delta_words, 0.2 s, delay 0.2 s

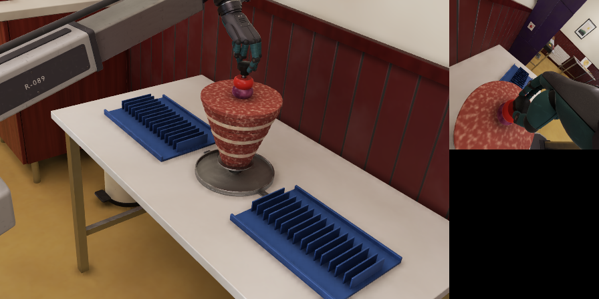R 97 534 1338, 2 100 1, 63 0 -78, 34, tips 17 24 122, 24 72 123, 6 74 123, -8 29 65, -17 31 57. Base. Camera 886, 4 52 86, 100 -7 0

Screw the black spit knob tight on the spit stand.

R right 0 close 15t498526490i498485497m499482494r500500498l501500501 B500500500
